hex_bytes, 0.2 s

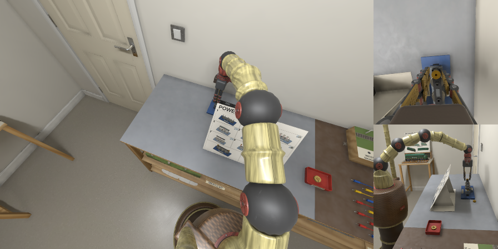R 196 771 623, 0 100 0, 44 0 90, 34. Base. Camera 885, 0 87 49, 100 0 0

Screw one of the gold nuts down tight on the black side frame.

7FC7FC8068027FD2A2BEA800800800
